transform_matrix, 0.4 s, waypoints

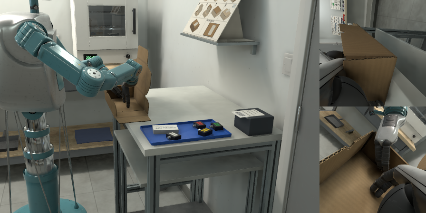R 447 -74 937, 1 0 -100, -2 100 0, 67, tips 16 5 124, 21 88 125, 5 85 125. L 434 61 940, 67 6 -74, -6 100 2, 6, tips 15 -36 123, 21 -58 125, 5 -58 125. Base. Camera 226 -1705 1442, 22 93 -30, 97 -23 1
right matrix: -1.000 -0.019 0.009 0.447 -0.019 1.000 0.004 -0.074 -0.009 0.004 -1.000 0.937; gripper: 0.067; thumb: 0.016 0.005 0.124; index: 0.021 0.088 0.125; middle: 0.005 0.085 0.125
left matrix: -0.740 -0.064 0.670 0.434 -0.035 0.998 0.057 0.061 -0.672 0.019 -0.740 0.940; gripper: 0.006; thumb: 0.015 -0.036 0.123; index: 0.021 -0.058 0.125; middle: 0.005 -0.058 0.125
base: 0.000 0.000 0.000

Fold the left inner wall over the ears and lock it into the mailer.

right matrix: -1.000 -0.018 0.000 0.446 -0.018 1.000 -0.001 -0.077 0.000 -0.001 -1.000 0.924; gripper: 0.065; thumb: 0.015 0.007 0.125; index: 0.021 0.086 0.125; middle: 0.004 0.087 0.125
left matrix: -0.866 -0.058 0.497 0.433 -0.047 0.998 0.036 0.062 -0.499 0.007 -0.867 0.968; gripper: 0.014; thumb: 0.015 -0.032 0.123; index: 0.020 -0.061 0.124; middle: 0.005 -0.062 0.124
